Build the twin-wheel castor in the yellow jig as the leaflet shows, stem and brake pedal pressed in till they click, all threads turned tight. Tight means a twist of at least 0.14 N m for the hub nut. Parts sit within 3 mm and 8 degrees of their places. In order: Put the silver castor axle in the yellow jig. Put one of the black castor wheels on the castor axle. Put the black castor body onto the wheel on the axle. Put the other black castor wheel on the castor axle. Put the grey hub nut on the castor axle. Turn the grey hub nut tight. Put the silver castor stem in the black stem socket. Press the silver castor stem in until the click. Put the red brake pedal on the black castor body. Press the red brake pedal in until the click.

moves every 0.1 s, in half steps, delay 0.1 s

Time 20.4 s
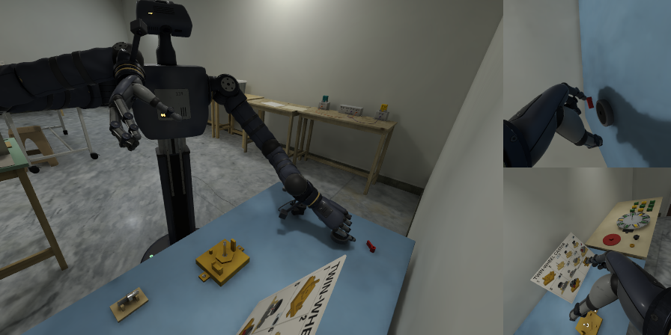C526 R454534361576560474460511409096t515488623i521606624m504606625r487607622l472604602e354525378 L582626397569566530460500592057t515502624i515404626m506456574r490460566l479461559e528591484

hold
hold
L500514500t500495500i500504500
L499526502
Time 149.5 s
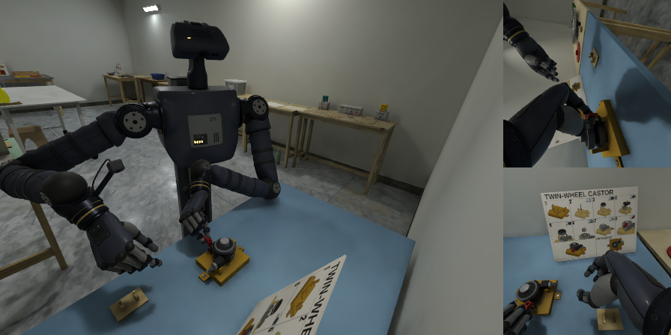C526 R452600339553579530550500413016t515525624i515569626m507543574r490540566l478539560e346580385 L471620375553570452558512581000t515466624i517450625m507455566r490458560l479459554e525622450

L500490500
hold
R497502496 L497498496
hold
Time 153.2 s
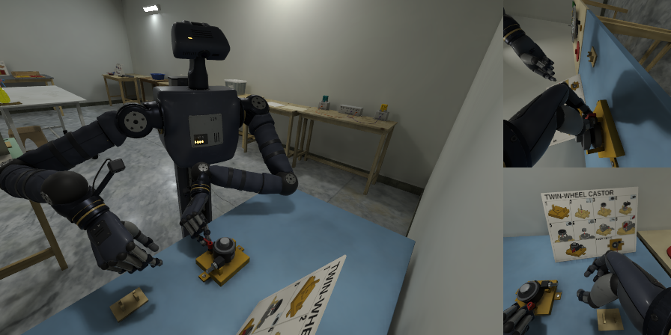C526 R452600339553579530550500413016t515525624i515569626m507543574r490540566l478539560e346580385 L472623375553571453556512582000t514466624i517450625m507455566r490458560l479459554e537605434

hold
hold
Lt501496499i500501500
Lt500499500i500499500
Lt500502500i500499500
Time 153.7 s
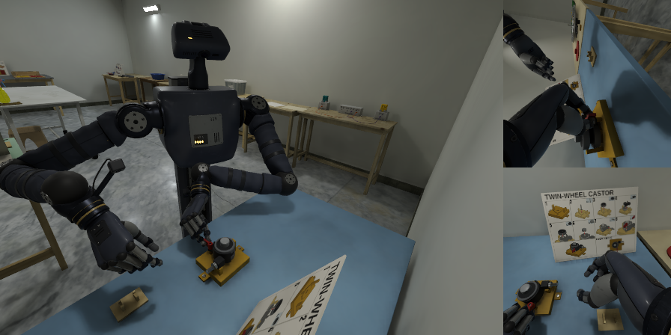C526 R452600339553579530550500413016t515525624i515569626m507543574r490540566l478539560e346580385 L471624375553571453556512582000t514466624i517449625m507455566r490458560l479459554e537605434

Lt500503500i500498501
Lt500503499i499495501
Lt501506499i498487501m500500502r500501502l500501501
Lt501509500i498482501m500501505r500502503l500500502
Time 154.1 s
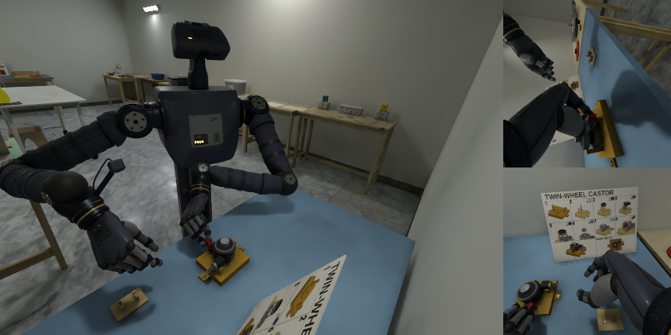C526 R452600339553579530550500413016t515525624i515569626m507543574r490540566l478539560e346580385 L471624375553571453556512582003t514470624i517448626m507455567r490458560l479459554e537605434

Lt501505500i499488499m500501505r500502503l500500503
Lt500499500m500500502r500501503l500500503
Lt500495500i500500499m500500502
Lr500500502l500500502
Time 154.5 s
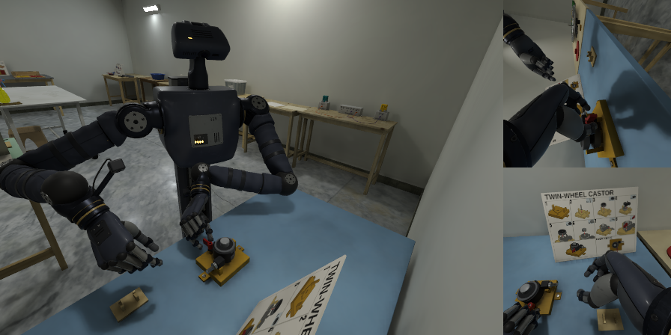C526 R452600339553579530550500413016t515525624i515569626m507543574r490540566l478539560e346580385 L471624375553571453556512582015t515475624i515434625m507456571r490461564l478460557e537605433

L500498500m499500502
L500494500r500499501l500501501
L499486502m500500501r500499501l501501501
L504480502500502500500l500501501
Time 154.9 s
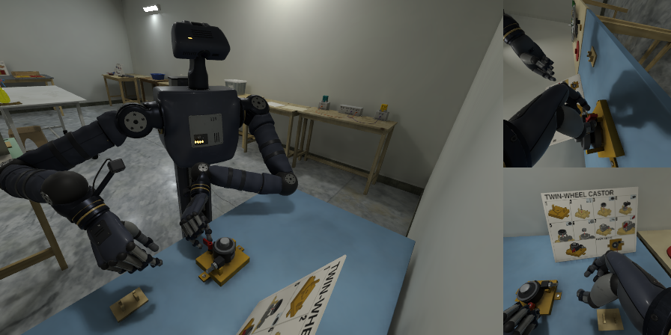C526 R452600339553579530550500413016t515525624i515569626m507543574r490540566l478539560e346580385 L471623375553571453556512582011t515472624i515435625m506456573r490460565l478460559e537605433

L510476503
L519484506498506499500
L529494509499510497500l501500500e543484512
R502500501 L530502507499510497500
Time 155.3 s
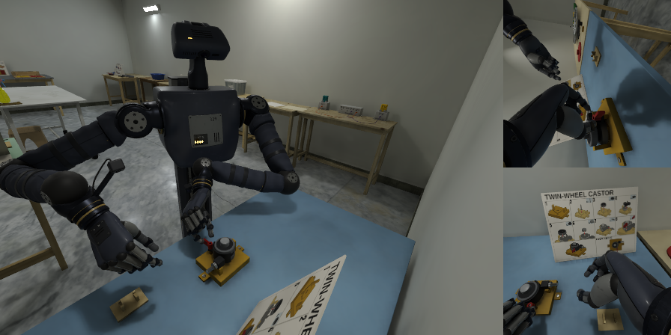C526 R452600339553579530550500413016t515525624i515569626m507543574r490540566l478539560e346580385 L474619376552570451559512580011t515472624i515435625m507456574r490460566l478461560e543602434

L524506506499508497500
L513506505499506497500
L505504503
hold
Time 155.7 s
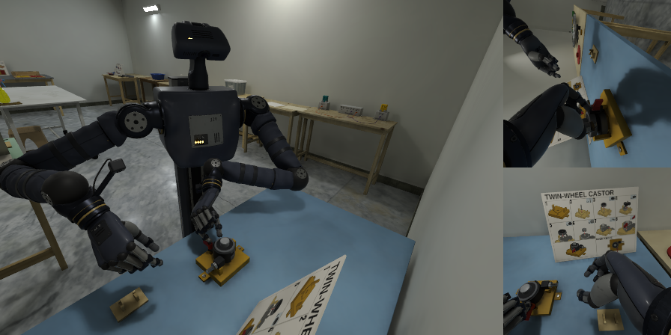C526 R453600339553579530550500413016t515525624i515569626m507543574r490540566l478539560e346580385 L479620377550569447564512576011t515472624i515435625m507456574r490460566l479461560e548601437

hold
L500504500
L500508500
L500510500
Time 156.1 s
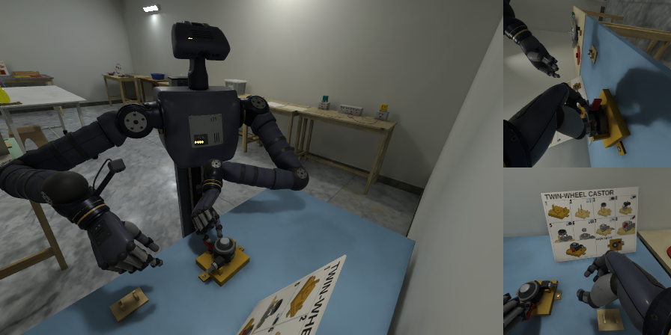C526 R453600339553579530550500413016t515525624i515569626m507543574r490540566l478539560e346580385 L479621376550569447564512576011t515472624i515435625m507456574r490460566l479461560e548601437

L502512501
L504516502
L504522502
L504526502
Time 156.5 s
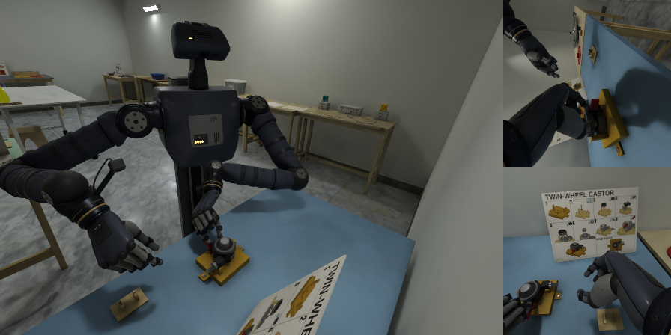C526 R452600340553579530550500413016t515525624i515569626m507543574r490540566l478539560e346580385 L479621377550568446564513576012t515472624i515433625m507456574r490460566l479461560e548602438

L504528505i500502501
L504528502
Li501504500
L503528499
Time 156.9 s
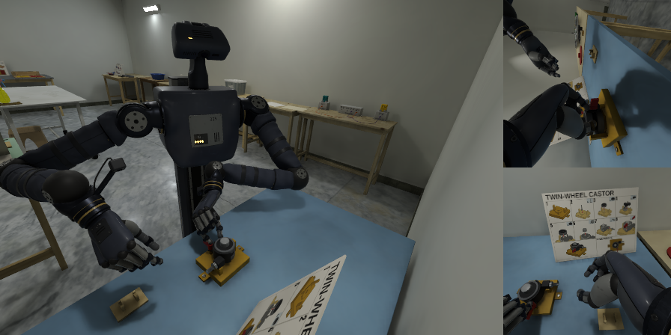C526 R452600340553579530550500413016t515525624i515569626m507543574r490540566l478539560e346580385 L479621377550567445564515576012t515472624i514432626m507456574r490460566l479461560e548602439

Li501505499
L503526499
L503514499i501505499
L501500498i501506499
L502488496
L501478498i501506499e501484485
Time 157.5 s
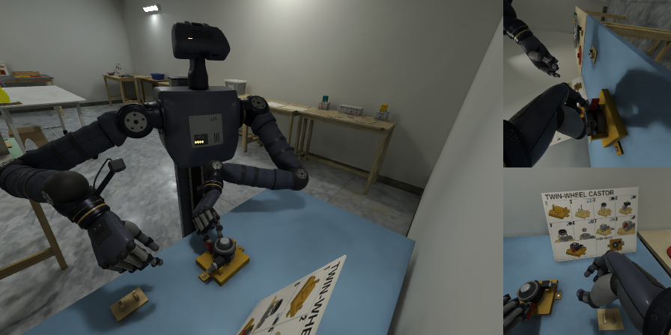C526 R452600339553579530550500413016t515525624i515569626m507543574r490540566l478539560e346581385 L479621377550568447564513576011t515472624i515435625m507456574r490460566l479461560e548602438

L498466499i501500500
L498456499i500497500
L497442496
L496428491
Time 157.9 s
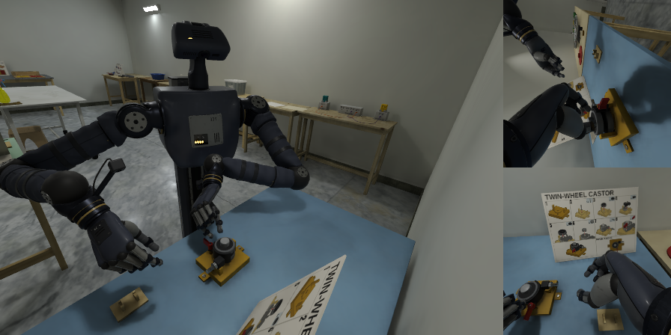C526 R452600339553579530550500413016t515525624i515569626m507543574r490540566l478539560e346580385 L479613376550569447564512576010t515472624i516436625m507456574r490460566l479461560e547598433

L497418494e489464462
L498412499e490458460
L501418503e490462465
L503428506
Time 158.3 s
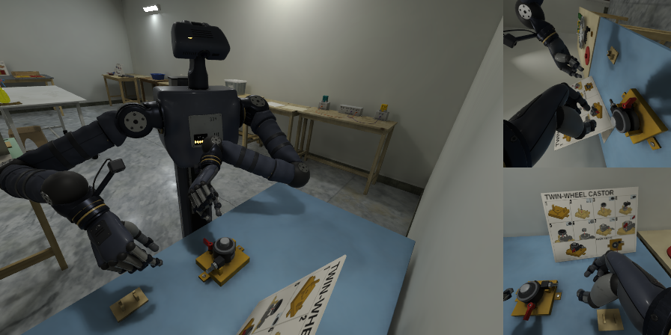C526 R452600339553579530550500413016t515525624i515569626m507543574r490540566l478539560e346580385 L478594376550569447564512576011t515472624i516435625m507456574r490460566l479461560e544589425

L503444506
L503462506
L503480504
hold
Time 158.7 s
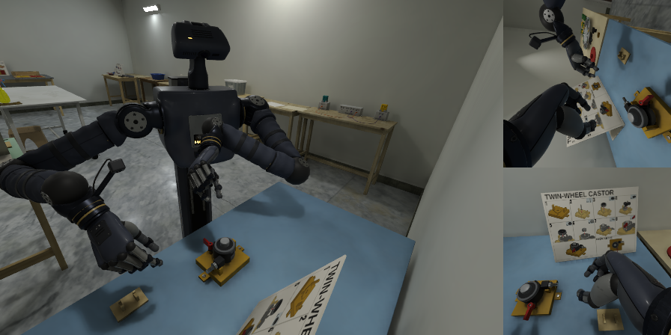C526 R452600339553579530550500413016t515525624i515569626m507543574r490540566l478539560e346580385 L479583377550569447564512576011t515472624i516435625m507456574r490460566l479461560e543585422

hold
hold
hold
hold
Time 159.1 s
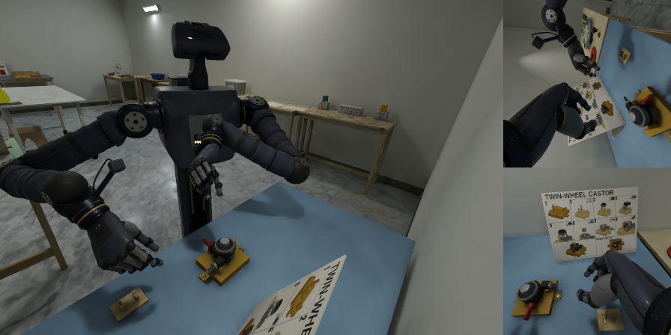C526 R452600339553579530550500413016t515525624i515569626m507543574r490540566l478539560e346580385 L479583377550569448564512576011t515472624i516435625m507456574r490460566l479461560e543585422

hold
hold
hold
hold
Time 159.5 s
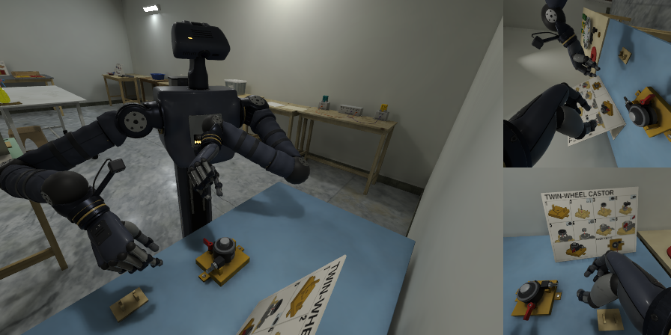C526 R452600339553579530550500413016t515525624i515569626m507543574r490540566l478539560e346580385 L479583377550569447564512576011t515472624i516435625m507456574r490460566l479461560e543585422

done
